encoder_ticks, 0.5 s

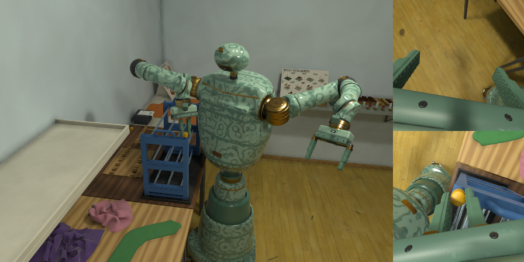R joints 122 32 -95 128 -99 85 8, 333 -48 387, 11 21 -97, 89 -46 0, 21. L joints 72 145 -61 129 139 -60 -12, 243 527 442, 63 0 -78, -18 -97 -15, 110. Torso joints 387. Base. Camera 1210 754 1004, -68 -57 -46, -65 76 2
3431,2409,963,3504,924,3016,2144,21,2866,3695,1350,3512,3628,1365,1911,110,387,0,0,2048

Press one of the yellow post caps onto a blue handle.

3409,2407,945,3516,894,2996,2166,0,2865,3694,1351,3511,3628,1365,1912,110,387,0,0,2048
